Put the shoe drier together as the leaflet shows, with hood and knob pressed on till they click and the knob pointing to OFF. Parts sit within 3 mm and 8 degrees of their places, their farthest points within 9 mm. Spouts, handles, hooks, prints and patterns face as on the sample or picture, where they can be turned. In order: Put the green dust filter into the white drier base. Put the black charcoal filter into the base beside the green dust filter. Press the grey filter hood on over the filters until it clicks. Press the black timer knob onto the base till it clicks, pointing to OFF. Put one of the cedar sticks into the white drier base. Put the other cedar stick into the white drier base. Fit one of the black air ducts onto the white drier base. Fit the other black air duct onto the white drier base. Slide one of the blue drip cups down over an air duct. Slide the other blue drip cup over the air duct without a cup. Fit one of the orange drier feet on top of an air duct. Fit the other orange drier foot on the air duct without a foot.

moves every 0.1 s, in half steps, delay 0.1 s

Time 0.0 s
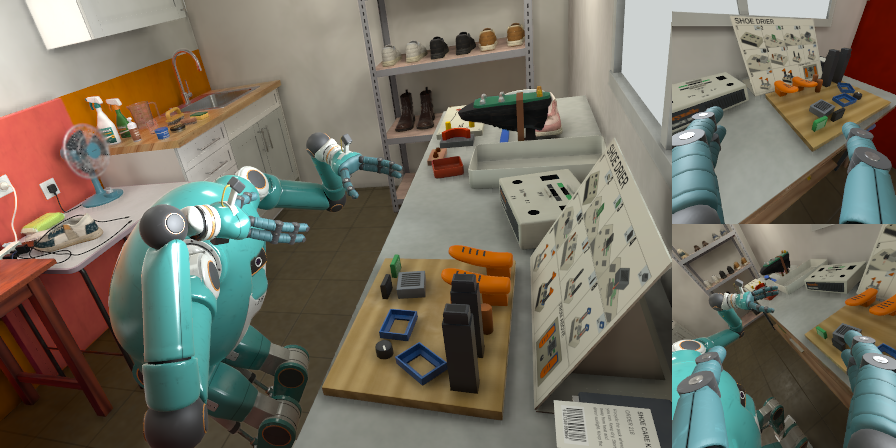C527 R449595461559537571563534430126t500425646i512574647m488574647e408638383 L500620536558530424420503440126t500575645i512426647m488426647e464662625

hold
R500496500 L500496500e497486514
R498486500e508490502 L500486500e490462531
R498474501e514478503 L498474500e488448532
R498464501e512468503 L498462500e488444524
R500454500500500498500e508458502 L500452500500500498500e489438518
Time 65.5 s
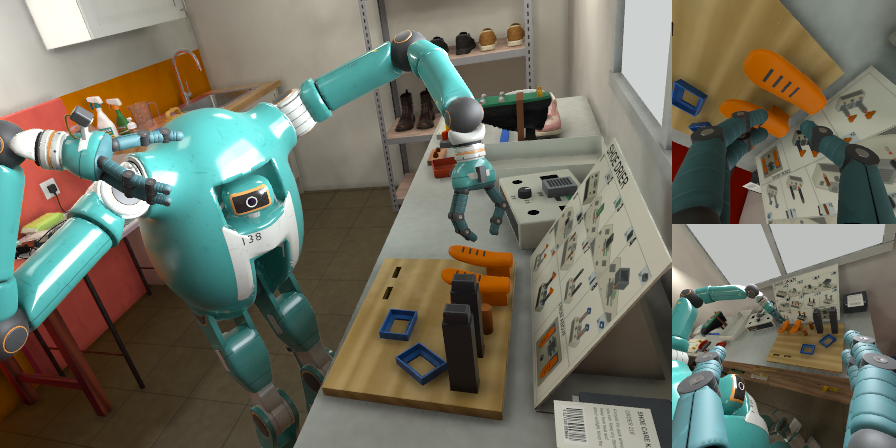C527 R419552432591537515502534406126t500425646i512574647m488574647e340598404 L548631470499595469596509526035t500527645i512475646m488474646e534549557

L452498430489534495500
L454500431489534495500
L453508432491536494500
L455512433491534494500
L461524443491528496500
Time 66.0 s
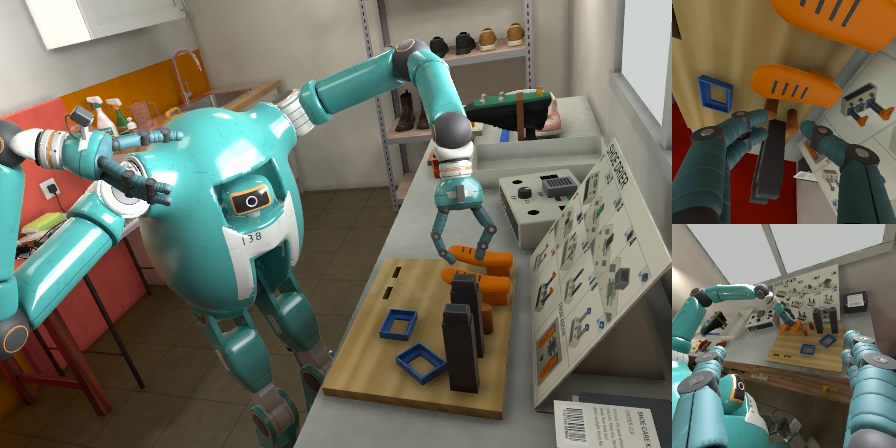C527 R419552432591537515502534406126t500425646i512574647m488574647e340598405 L534631450492592462599504489035t500527645i512475646m488474646e534552544

L471532458493522496500
L485534478497512497500
L494524492
L498512500
hold
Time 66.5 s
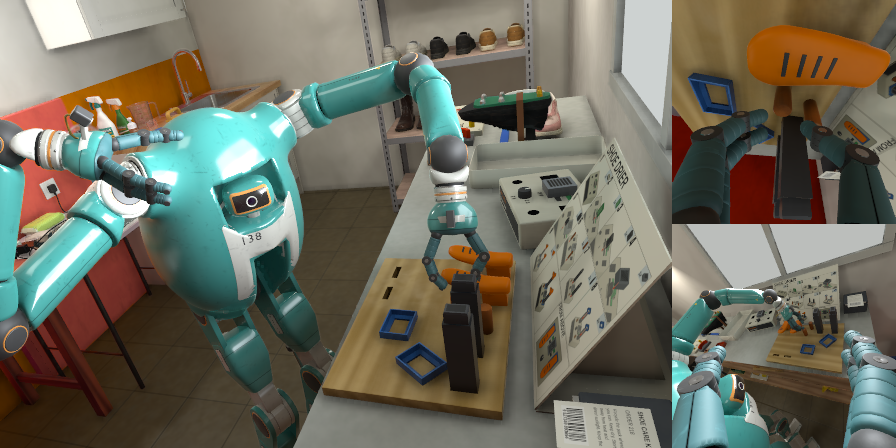C527 R419552432592537515502534406126t500425646i512574647m488574647e340598404 L528638442489591460597501476035t500527645i512475646m488474646e533559535

hold
hold
L502500500
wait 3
L500512500
L500522498t500498500i500502500m500502500
L499530496t500495499i500504499m500504499
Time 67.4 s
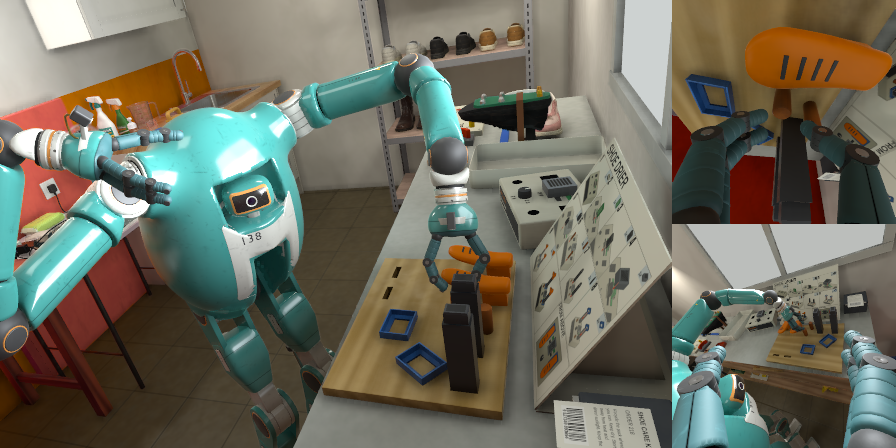C527 R419552432592537515502534406126t500425646i512574647m488574647e340598404 L529640442489591460597501476035t500527645i512475646m488474646e533559535

L499530496t500498500i500502500m500502500
L499528498t500494499i500505499m500505499
L499520498t500501501i500499501m500499501
L499510498m500499501
hold
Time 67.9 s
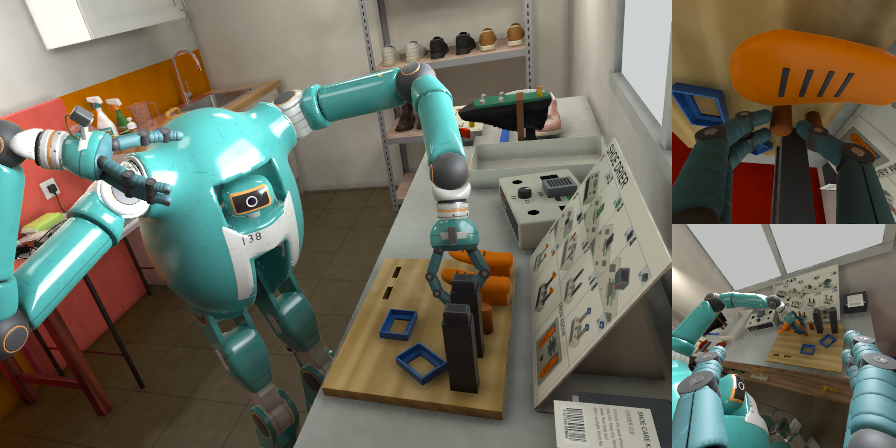C527 R419552432592537515502534406126t500425646i512574647m488574647e340598404 L528647441489591459597501476027t500523645i512478646m488478646e533563533

Li500499500
Lt500496500i500505500m500504500
Lt500495500m500505500
Lt500495500i500505500m500505500
Lt500497499i500503499m500503499
Lt500489496i500509497m500509497
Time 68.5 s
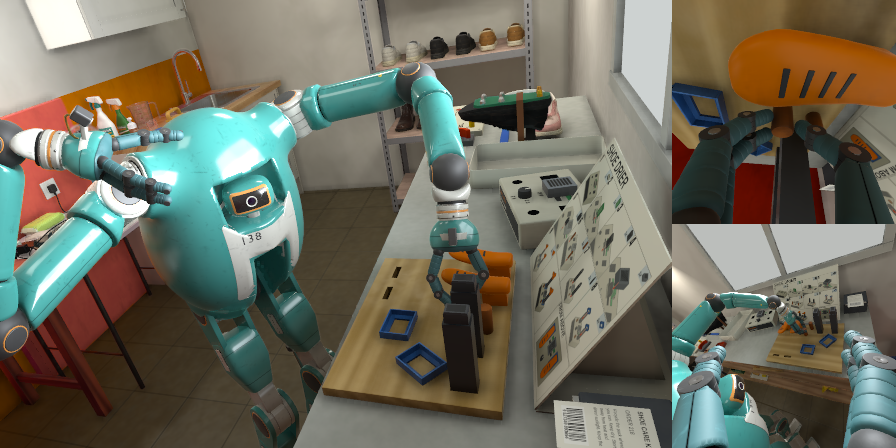C527 R419552432592537515502534406126t500425646i512574647m488574647e340598404 L528647441489591459597501476022t500520645i512481647m488481647e533564533

Lt500483493i500514495m500514495
L500498500t500482493i500514495
L500484500t500484493
L500466500t500485494i500512496
L500442500t500487495m500510497
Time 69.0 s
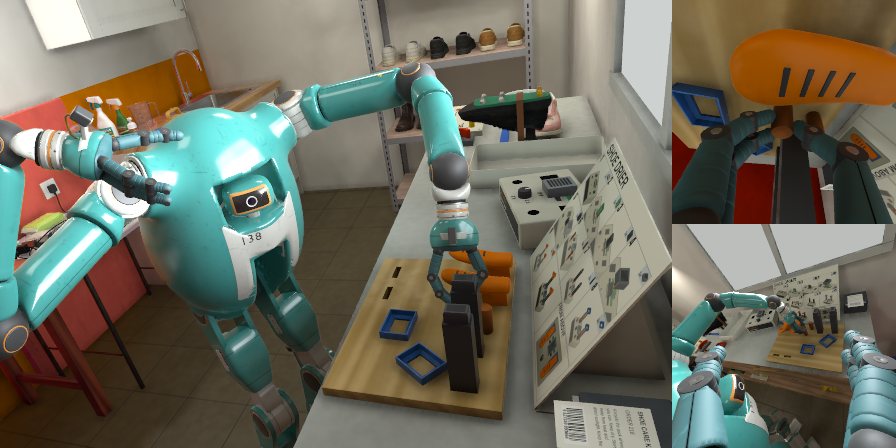C527 R419552432592537515502534406126t500425646i512574647m488574647e340598404 L528646441489591460597501476016t500517645i512483646m488484646e533563533

L501422502t500488495i500511496e497456514
L508410510500498500500m500509497e497448522
L517412521502494500500t500489496i500510497
L535428542502486500500
L553450561502478500500t500490496
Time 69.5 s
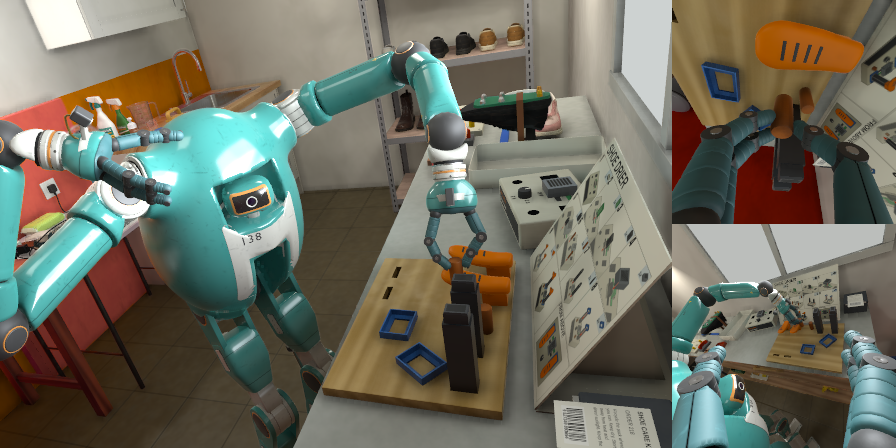C527 R419552432592537515502534406126t500425646i512574647m488574647e340598404 L530625443490591459598501478016t500517645i512483646m488483646e532552538

L564478574502474500500i500509497m500508497
L565498576502474500500
L567508577502474500500t500491496
L568512575502474500500t500491497m500507498
L567514577502472500500i500508497
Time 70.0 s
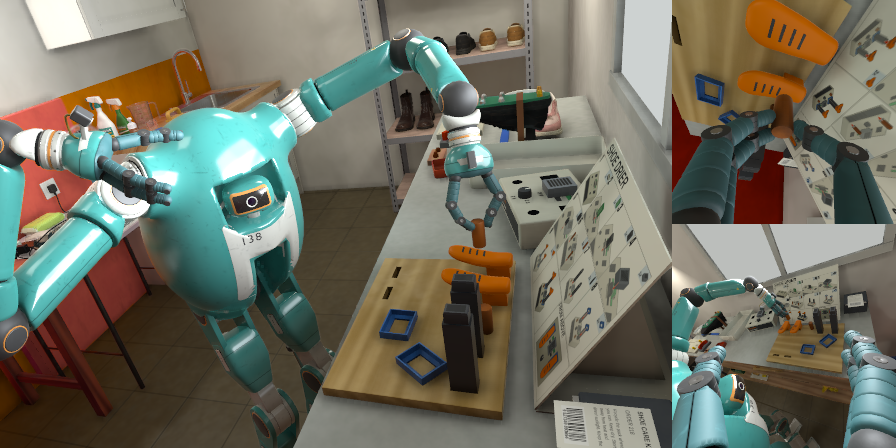C527 R419552432592537515502534406126t500425646i512574647m488574647e340598404 L546619462499591460600501501017t500517645i512483646m488484646e534548557

L567514577502472500500e497500553
L565512576502474499500e494496550
L567512577502474499500
L567512577502472500500
L567514577504472501500
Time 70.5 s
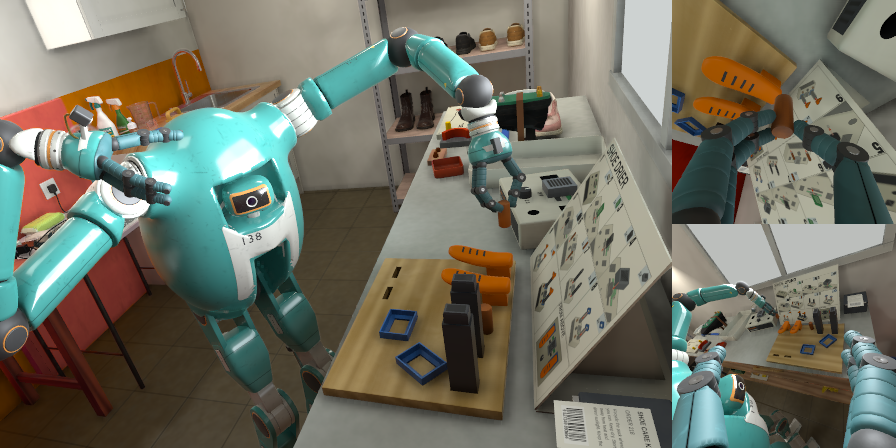C527 R419552432592537515502534406126t500425646i512574647m488574647e340598404 L565623482510592462597501526017t500518645i512483646m488484646e533548571

L566514574502474500500
L566516574502474499500
L558518566502476499500
L548518555502480500500t500491497
L534520537500486500500i500507498
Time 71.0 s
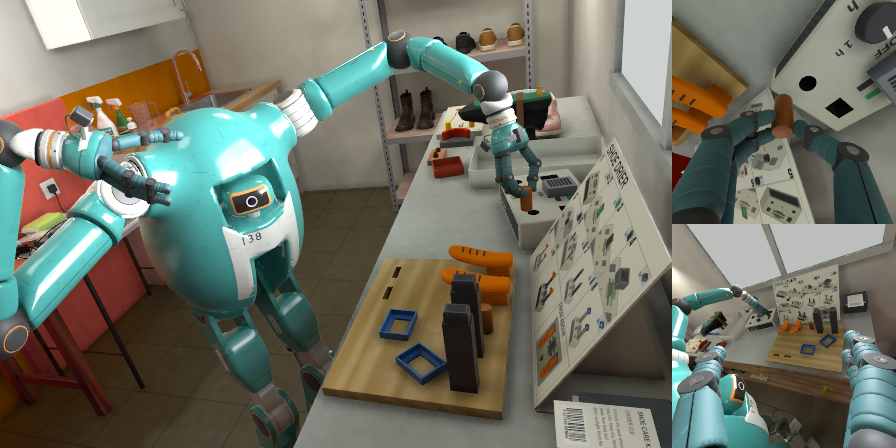C527 R419552432592537515502534406126t500425646i512574647m488574647e340598404 L582627502518593467588500548017t500518645i512483646m488484646e532551581

L518520519500492500500
L506514508
hold
hold
hold
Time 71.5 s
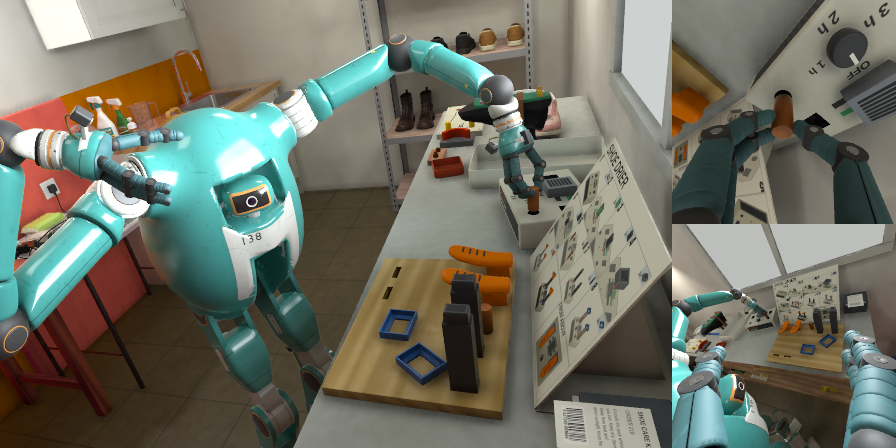C527 R419552432592537515502534406126t500425646i512574647m488574647e340598404 L587631508520593469584500554017t500518645i512483646m488484646e532553582

hold
L500504498
L500510498
L500514498500500502500e502498492
L500514500t500492497m500506498
L500516500
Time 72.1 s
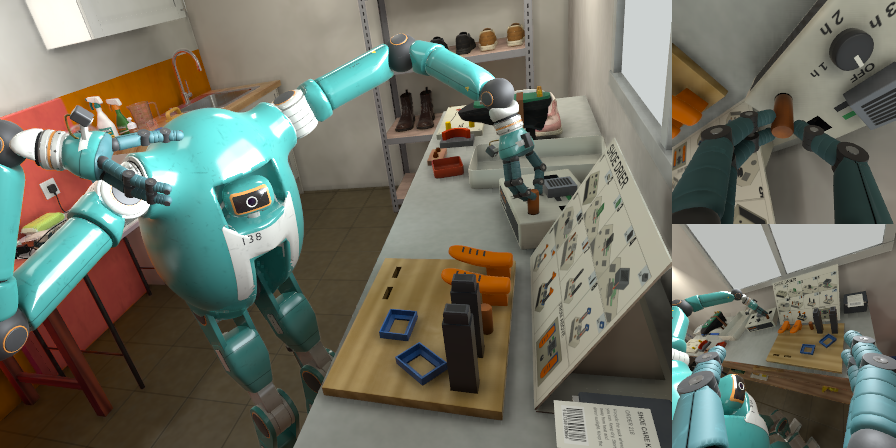C527 R419552432591537515502534406126t500425646i512574647m488574647e340598404 L587633508519593469584501554017t500518645i512483646m488484646e532553581

L500520500
L500524500
L500524500
L500522500
L500520500
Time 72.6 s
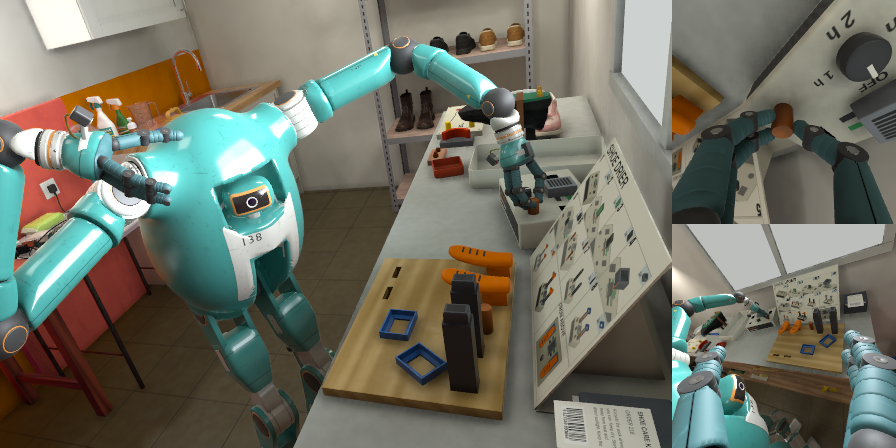C527 R419552432592537515502534406126t500425646i512574647m488574647e340598404 L587639508519593469584501554017t500518645i512483646m488483646e533554580

L500512500
hold
hold
Lt500496499i500504499m500503499
Lt500499500i500500501m500501500
Lt500501500i500498500m500498500
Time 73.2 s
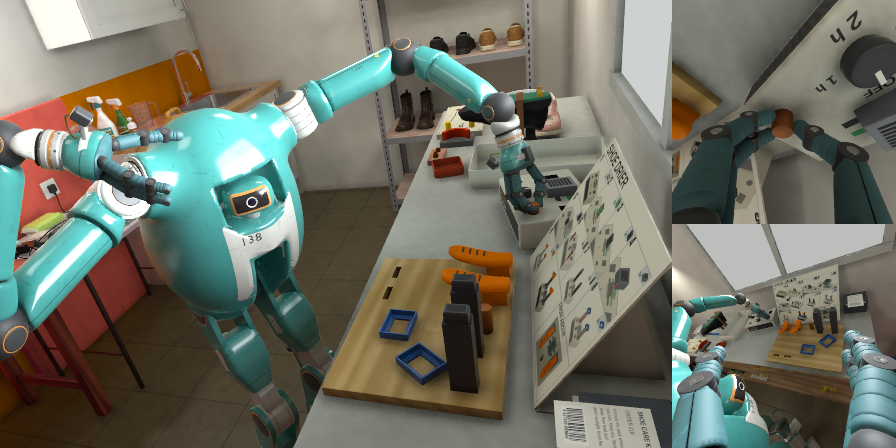C527 R419552432592537515502534406126t500425646i512574647m488574647e340598404 L587641508519593469584501554018t500518645i512483646m488483646e533555579

Lt500502500i500497500m500497500
Lt500503500i500495500m500496500
Lt500505499i500493500m500494500
Lt500505500i500492501
Li500492501
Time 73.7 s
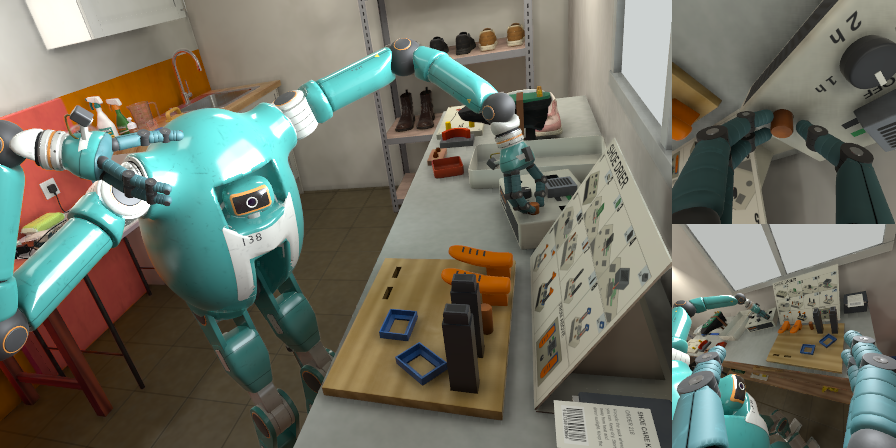C527 R419552432592537515502534406126t500425646i512574647m488574647e340598404 L587641508519593469584501554025t500522645i512480646m488479646e533555579

Li500493501
hold
L500494500
L500484502
L500468502i500500501
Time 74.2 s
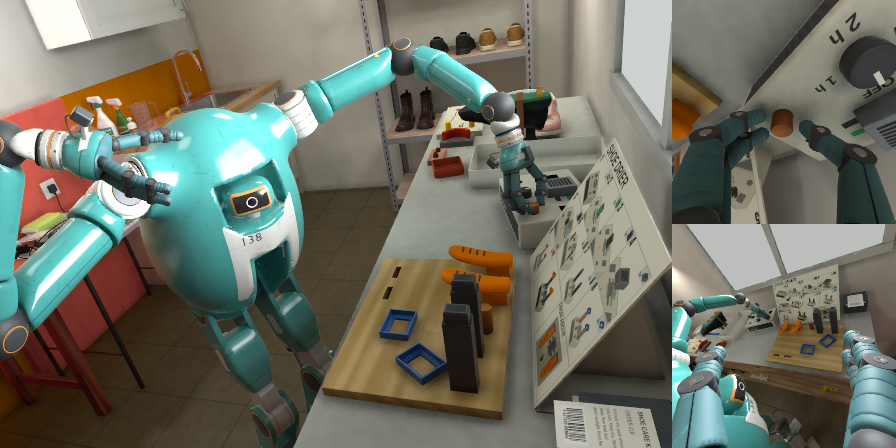C527 R419552432591537515502534406126t500425646i512574647m488574647e340598404 L587640508519593469584501554034t500525645i512472647m488476646e533555579

L497452503i500503500
L497444503
L499446504
L500456500t500501500m500499500
L500468500
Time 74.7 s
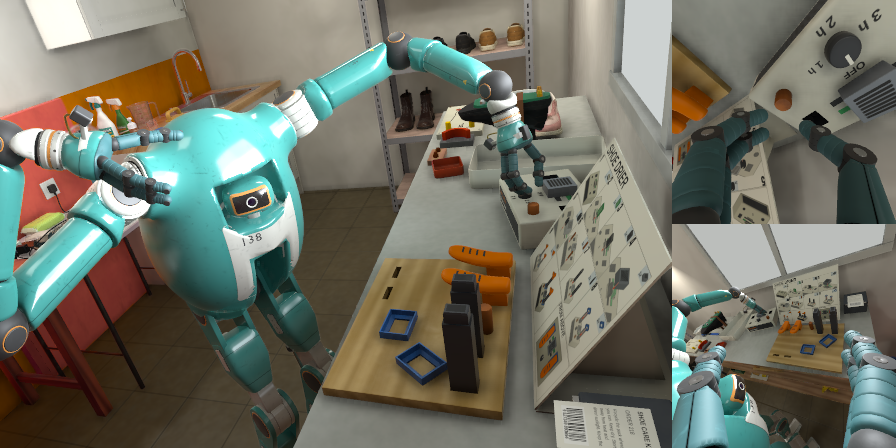C527 R419552432592537515502534406126t500425646i512574647m488574647e340598404 L586629509519593469584501554033t500525645i512475647m488476646e531552583

L500482500t500501500m500499500
L500492500
hold
hold
L499500498
L499500489502504499500
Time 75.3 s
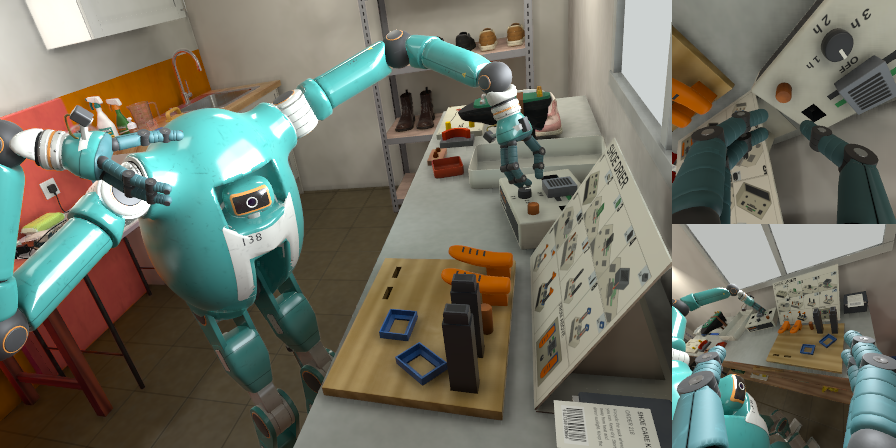C527 R419552432592537515502534406126t500425646i512574647m488574647e340598404 L586624509519593469584501554034t500526645i512475647m488475646e531550584

L494500474503508497500
L491500454505512495500
L483500436508518494500e515512456
L475502417508522494500e518522447
L468508405508524492500e518526436
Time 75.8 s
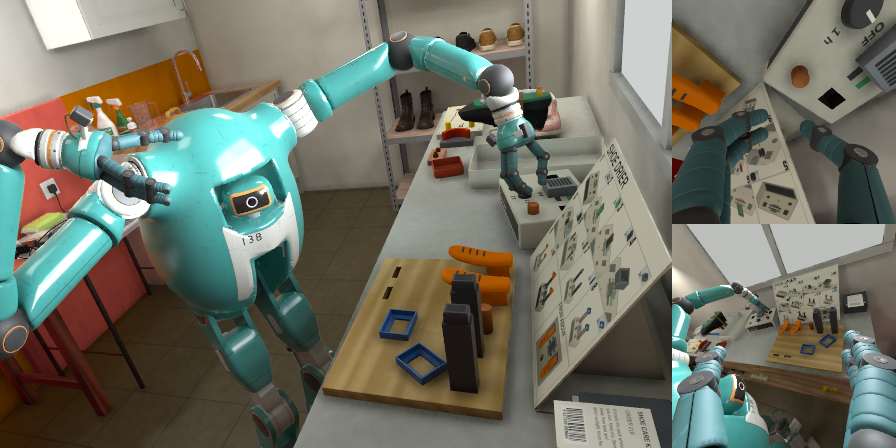C527 R419552432592537515502534406126t500425646i512574647m488574647e340598404 L583624497519594471590495544034t500526645i512475647m488475646e533551577

L459510395506526491500e518534428
L448516386504528491500e517546424
L440514380502526492500e512554420
L431520380499524496500e506564419
L428520387497522497500e501568424
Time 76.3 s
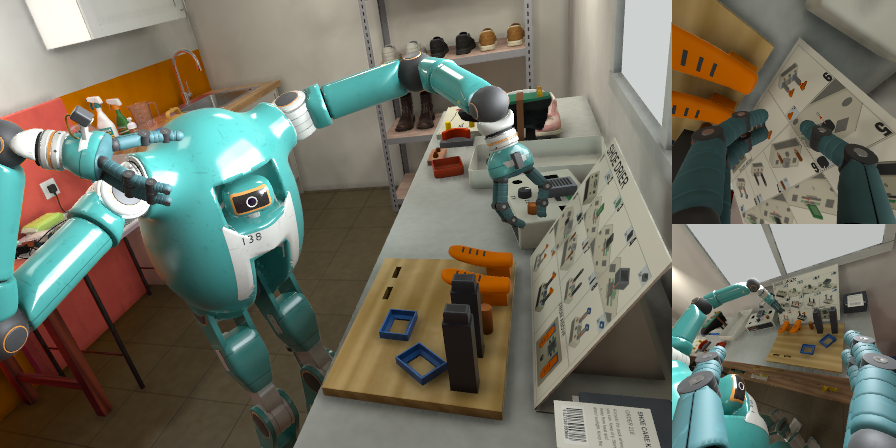C527 R419552432591537515502534406126t500425646i512574647m488574647e340598404 L572627470519594471597487523034t500526645i512475647m488475646e537562557

L423522396496518501500e493574428
L423524406493514502500e488580433
L430520418491510504500e482578442
L436524434492504508500e478578449
L443522447493500511500e476572457
